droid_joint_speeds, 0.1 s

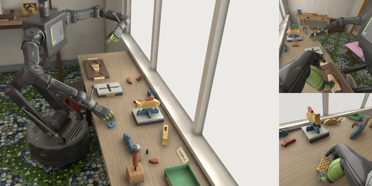R joints 64 58 -95 73 93 -10 41, 599 -336 20, 21 57 -80, 94 -33 1, 35, tips 15 12 124, 15 80 126, 6 44 74, -10 40 66, -21 39 59. L joints 83 67 -84 89 144 -88 -31, 365 258 249, -65 -28 -70, -39 92 -1, 43, tips 15 -7 124, 15 -87 125, 6 -43 74, -10 -40 66, -21 -39 59. Torso joints 376. Base. Camera 1111 -1694 1105, -20 82 -54, 96 26 4

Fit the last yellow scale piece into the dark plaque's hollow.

[0.27, 0.19, -0.13, 0.37, -0.61, -0.14, 0.69, 0.81, -0.002, 0.048, -0.010, 0.001, -0.042, -0.010, 0.000, 0.000, -0.010, 0.000, 0.000, -0.010, 0.005, 0.000, -0.011, 0.00, 0.01, 0.00, 0.01, 0.00, 0.00, 0.00, 0.55, 0.000, 0.000, 0.000, 0.000, 0.000, 0.000, 0.000, 0.000, 0.000, 0.000, 0.000, 0.000, 0.000, 0.000, 0.000, 0.000, 0.000, 0.000, 0.00]
